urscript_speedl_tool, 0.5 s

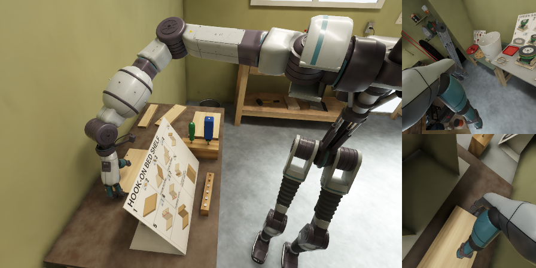R -319 675 537, 5 89 46, -10 46 -88, 107, tips 21 -6 153, 30 121 155, 6 121 155. L 362 257 -134, 0 100 0, 41 0 91, 119, tips 22 14 152, 30 -130 154, 6 -130 154. Base. Camera 727, 1 62 78, 100 -1 0

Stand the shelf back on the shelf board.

speedl(in_tool([0.000, -0.061, 0.032, 0.00, 0.00, 0.00]), a=5) # right
rq_move(26) # right
set_thumb([0.000, 0.000, 0.000]) # right
set_index([0.002, 0.000, -0.001]) # right
set_middle([-0.001, 0.001, -0.003]) # right
speedl(in_tool([0.000, 0.000, 0.000, 0.00, 0.00, 0.00]), a=5) # left
rq_move(0) # left
set_thumb([0.000, 0.000, 0.000]) # left
set_index([0.000, 0.000, 0.000]) # left
set_middle([0.000, 0.000, 0.000]) # left
set_base([0.000, 0.000, 0.000])
